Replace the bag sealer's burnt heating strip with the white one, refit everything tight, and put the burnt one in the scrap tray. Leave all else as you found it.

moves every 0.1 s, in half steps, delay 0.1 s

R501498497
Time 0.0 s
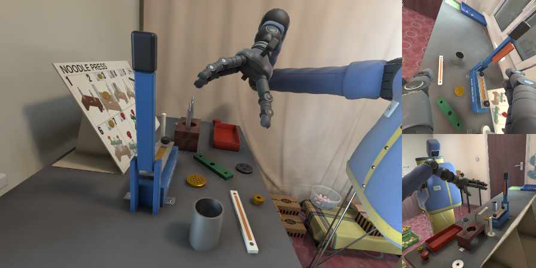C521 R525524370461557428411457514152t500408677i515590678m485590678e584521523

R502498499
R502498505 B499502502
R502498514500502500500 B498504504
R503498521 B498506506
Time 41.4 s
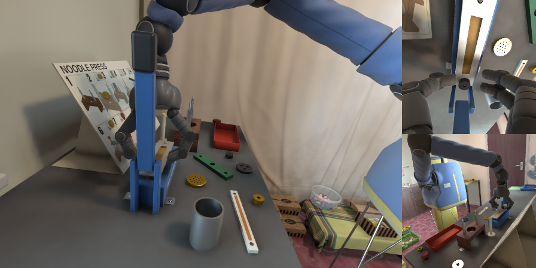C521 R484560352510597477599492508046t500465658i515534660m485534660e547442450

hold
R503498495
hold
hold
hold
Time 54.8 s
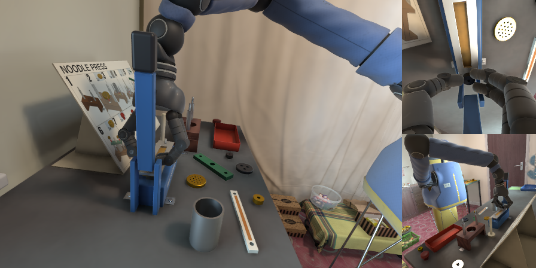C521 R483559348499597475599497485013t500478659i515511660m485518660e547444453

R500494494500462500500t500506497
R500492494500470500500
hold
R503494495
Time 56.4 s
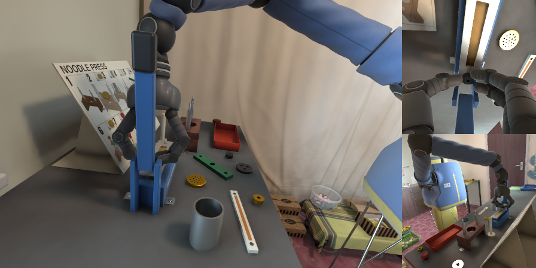C521 R483559347505597476600497507022t500474659i515514659m485522660e546443449

Rt500501500i500511501
Ri500503501
R499498498500502500500i500498501
R501498498500514500500i500498500e501502504
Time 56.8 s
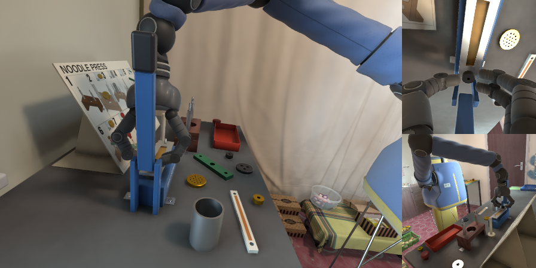C521 R483559347505597476600497507029t500473659i515526660m485524660e546443450

R502498499502528499500
R502498499502536501500
R501498498501536502500
R503500497500522500500
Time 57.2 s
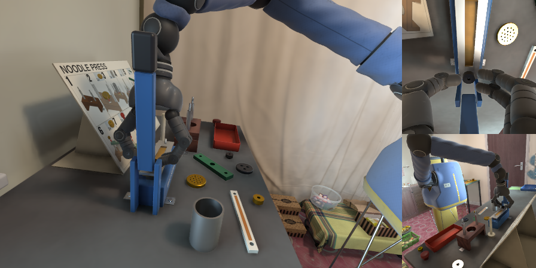C521 R482559347500597476599497486028t500474659i515524660m485524660e547444452

R501498498500508500500
R501498498
Rt500504500i500496500m500495500
Rt500505500i500495500
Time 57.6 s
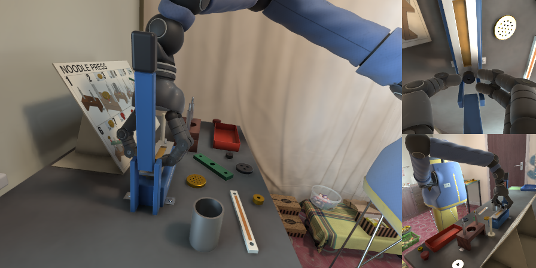C521 R483559347498597476598497480028t500474659i515524660m485524660e547445453

Ri500495500m500495500
Rt500504500i500495500m500495500
R501498498t500498499i500495500m500495500
Ri500495500m500495500
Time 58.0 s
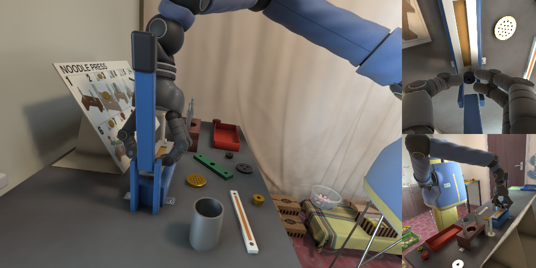C521 R483559347498597476598497480018t500478659i515518660m485518660e547445453

Ri500495500m500498500
Ri500495500m500500499
Rt500502500i500500499m500499499
Rt500504499i500499498m500497498
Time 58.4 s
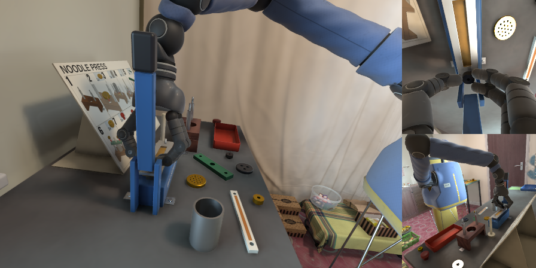C521 R483559347498597476598497480017t500476658i515514661m485516660e547445453

Rt500506498i500498498m500495498
Rt500504499i500498499m500496499
R501498498500498500500
R501496498500486500500i500497499m500495498
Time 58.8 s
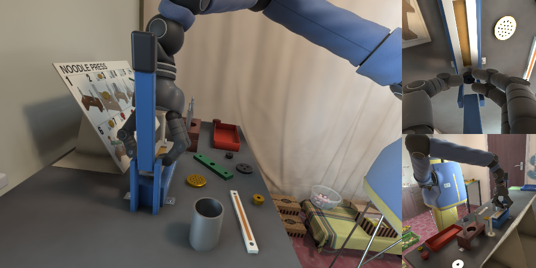C521 R483559347498597476598497480015t500478658i515515660m485516660e547445453

R499496498500470500500
R499494496500462500500i500498499
R499494498500464500500
R499494498500478500500i500496498
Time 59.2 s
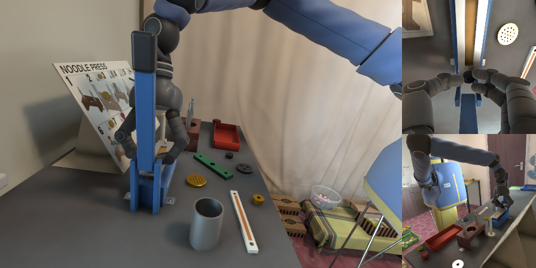C521 R483559347504597476600497501014t500478658i515515661m485515661e546443450

R501492498
Ri500495497
Rt500503498i500495497
hold
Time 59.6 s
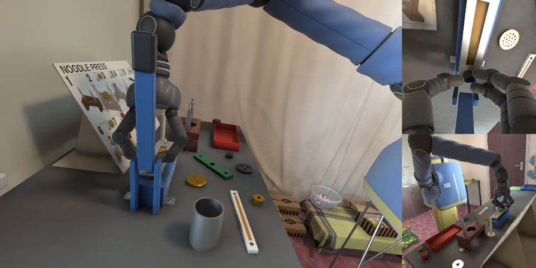C521 R483558347505597476600497507013t500478659i515515660m485512659e546442449

Rt500505498i500494498m500497500
Rt500504498i500495498m500498499
Rt500501499i500498499m500499500
Rt500499500i500501500m500503500
Rt500497500i500503500m500504501
Rt500496500i500504500m500506501
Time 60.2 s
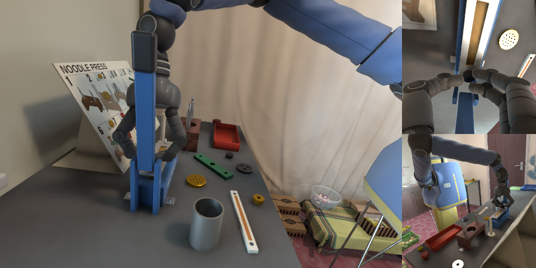C521 R483558347505597476600497507013t500478659i515516661m485511658e546442449

Rt500494500i500508500m500510501
Rt500493500i500510500m500513501
Rt500496500m500511501
Rt500499500
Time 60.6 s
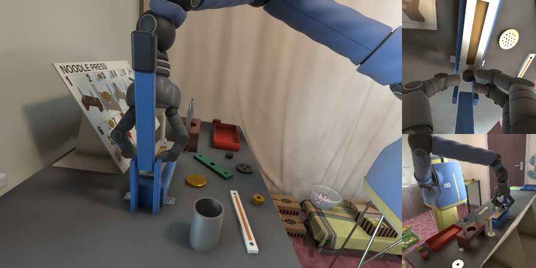C521 R483558347505597476600497507027t500472659i515523661m485520660e546442449

Ri500502499
hold
Rm500501500
R502498501t500497500i500503500m500504500
R505500511500498494500t500494500i500506500m500507500
